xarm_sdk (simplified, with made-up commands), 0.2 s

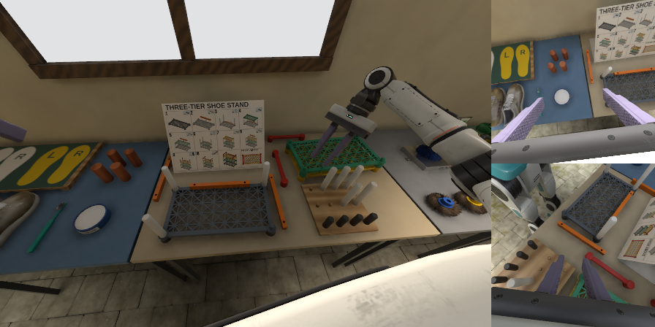R 462 -369 188, -16 48 -86, 95 32 1, 40. L 479 368 419, 41 -7 -91, -18 -98 0, 128. Base. Head -15 47. Camera 147 -21 585, 66 -18 -73, -26 -97 0
right.set_servo_cartesian([462.1, -369.1, 187.8, 179.6, -30.3, 108.9])
right.set_gripper_position(263)
left.set_servo_cartesian([478.5, 368.1, 418.7, -179.9, -24.9, -10.2])
left.set_gripper_position(850)
base.move(0.0, 0.0, 0.0)
head.move(-14.9, 47.0)

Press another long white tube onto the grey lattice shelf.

right.set_servo_cartesian([444.9, -406.8, 179.8, 179.8, -30.2, 109.2])
left.set_servo_cartesian([478.8, 368.0, 418.6, -179.9, -24.9, -10.2])
